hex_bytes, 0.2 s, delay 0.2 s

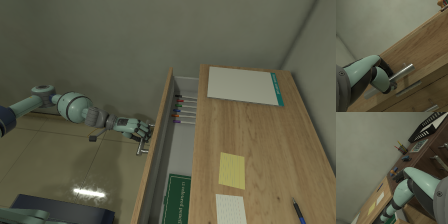R -176 433 -65, 68 11 72, 72 10 -69, 96, tips 15 -12 123, 21 106 124, 4 106 125, -13 107 122. L -105 661 421, 57 81 -9, -81 58 12, 7, tips 16 -35 123, 21 -56 124, 4 -57 124, -12 -60 121. Camera 1352, -1 76 65, 100 1 0

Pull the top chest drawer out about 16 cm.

8008008008008008000008008008008008008008008008008008008007FF7F47ED800800800E568008008008007F18047FF7DF8038007F07FF
